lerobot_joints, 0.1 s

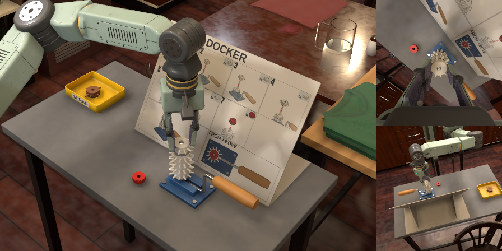R joints -8 113 78 97 66 98 48, 572 -343 965, 0 0 -100, 64 -77 0, 34. Torso joints 580. Camera -169 -798 1723, 66 39 -64, 52 -85 1
{"j1.pos": -8.2, "j2.pos": 112.9, "j3.pos": 78.2, "j4.pos": 96.7, "j5.pos": 65.6, "j6.pos": 98.1, "j7.pos": 47.6, "grip.pos": 28, "t1.pos": 580.1}

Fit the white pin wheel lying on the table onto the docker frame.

{"j1.pos": -8.3, "j2.pos": 112.4, "j3.pos": 78.6, "j4.pos": 97.4, "j5.pos": 66.0, "j6.pos": 97.6, "j7.pos": 47.3, "grip.pos": 24, "t1.pos": 580.2}
